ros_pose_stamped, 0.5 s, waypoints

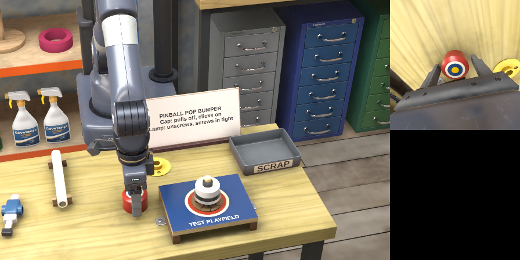R 510 -11 21, 0 0 -100, -100 3 0, 76. Camera 1597 -120 1036, -78 18 -60, 21 98 2
pose: {position: {x: 0.5100, y: -0.0106, z: 0.0215}, orientation: {x: 0.695, y: -0.719, z: -0.001, w: 0.001}}
gripper: {position: 0.0763}

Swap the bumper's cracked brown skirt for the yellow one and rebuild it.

pose: {position: {x: 0.5100, y: -0.0106, z: 0.0515}, orientation: {x: 0.695, y: -0.719, z: -0.001, w: 0.001}}
gripper: {position: 0.0762}
